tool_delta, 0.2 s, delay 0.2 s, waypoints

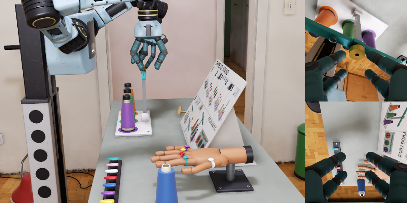R -16 201 1144, 0 100 0, 100 0 2, 32, tips 18 -24 131, 19 24 131, -19 24 131, -19 -24 131. L -55 253 1487, -32 93 -18, 50 1 -86, 32, tips 18 24 131, 19 -24 131, -19 -24 131, -19 23 131. Base. Camera 510, -1 27 96, 100 3 0

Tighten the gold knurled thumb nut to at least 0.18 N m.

R500499500500500500499t500500500i500501500m500501500r500500500 L505499497482518440500t500500500i500500500m500500500r500500500 B500500500
